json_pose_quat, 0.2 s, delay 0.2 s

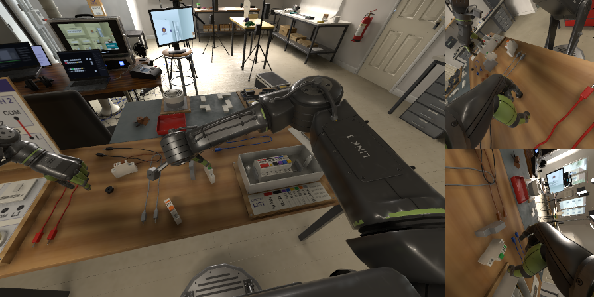R 480 -1 128, 14 -48 -86, 95 31 -2, 43, tips 15 7 124, 16 86 125, 7 43 74, -10 40 66, -21 39 60. L 456 431 75, 0 1 -100, 25 97 1, 28, tips 15 -17 124, 15 -77 125, 6 -44 74, -10 -40 66, -21 -39 60. Camera 103 -8 562, 68 -11 -73, -16 -99 0
{"right": {"position": [0.480, -0.001, 0.128], "rotation": [0.205, 0.567, 0.781, -0.160], "gripper": 0.043, "thumb": [0.015, 0.007, 0.124], "index": [0.016, 0.086, 0.125], "middle": [0.007, 0.043, 0.074], "ring": [-0.010, 0.040, 0.066], "little": [-0.021, 0.039, 0.060]}, "left": {"position": [0.456, 0.431, 0.075], "rotation": [0.000, 0.126, 0.992, 0.003], "gripper": 0.028, "thumb": [0.015, -0.017, 0.124], "index": [0.015, -0.077, 0.125], "middle": [0.006, -0.044, 0.074], "ring": [-0.010, -0.040, 0.066], "little": [-0.021, -0.039, 0.060]}}

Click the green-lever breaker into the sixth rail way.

{"right": {"position": [0.480, 0.000, 0.122], "rotation": [0.205, 0.567, 0.782, -0.157], "index": [0.016, 0.087, 0.125], "middle": [0.007, 0.044, 0.073]}, "left": {"position": [0.457, 0.430, 0.076], "gripper": 0.029, "middle": [0.006, -0.044, 0.075], "ring": [-0.010, -0.041, 0.066]}}
